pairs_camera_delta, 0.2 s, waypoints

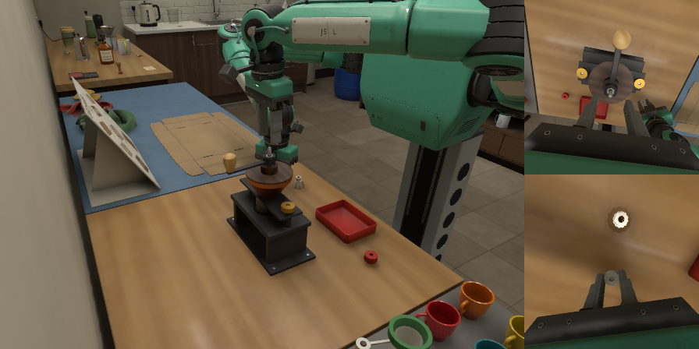R 40 25 1043, 1 88 48, 83 26 -49, 23. L 15 -86 761, 4 86 50, -49 -42 76, 42. Base. Camera 568, 1 -88 -48

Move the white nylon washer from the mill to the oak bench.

R: position x=+1 y=+3 z=+6 rotation rx=+0.0 ry=+0.1 rz=+0.2 grip=-23 | L: position x=+1 y=+1 z=-1 rotation rx=+0.0 ry=-0.2 rz=+0.1 | base forward=+0 left=+1 turn_left=+0.0
